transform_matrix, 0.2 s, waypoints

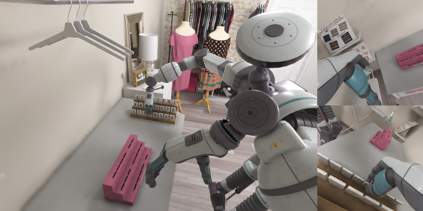R 585 -598 79, -2 -13 -99, 20 97 -13, 2, tips 22 46 153, 30 68 154, 5 68 155. L 459 380 495, -1 -1 -100, -100 1 1, 119, tips 21 14 152, 30 -130 154, 6 -130 154. Base. Camera 529 699 894, -1 -87 -50, -100 -2 5
right matrix: -0.980 0.197 -0.016 0.585 0.197 0.972 -0.126 -0.598 -0.009 -0.126 -0.992 0.079; gripper: 0.002; thumb: 0.022 0.046 0.153; index: 0.030 0.068 0.154; middle: 0.005 0.068 0.155
left matrix: -0.006 -1.000 -0.008 0.459 -1.000 0.007 -0.005 0.380 0.006 0.008 -1.000 0.495; gripper: 0.119; thumb: 0.021 0.014 0.152; index: 0.030 -0.130 0.154; middle: 0.006 -0.130 0.154
base: 0.000 0.000 0.000

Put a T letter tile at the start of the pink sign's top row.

right matrix: -0.980 0.198 -0.017 0.585 0.198 0.972 -0.126 -0.598 -0.009 -0.127 -0.992 0.082; gripper: 0.000; thumb: 0.023 0.060 0.149; index: 0.030 0.060 0.152; middle: 0.006 0.062 0.152
left matrix: -0.007 -1.000 -0.008 0.459 -1.000 0.007 -0.005 0.380 0.005 0.008 -1.000 0.495; thumb: 0.021 0.013 0.152
